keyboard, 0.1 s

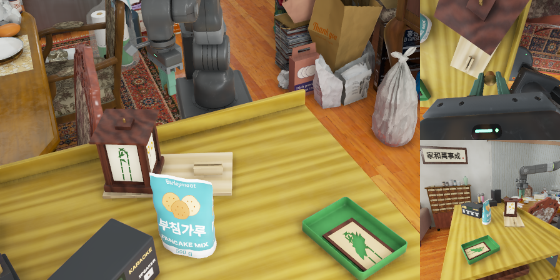R -170 787 1288, 0 100 0, -53 0 85, 26. Camera 1906, -5 60 80, 100 8 0

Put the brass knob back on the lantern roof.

> a20 s14 q4 x3
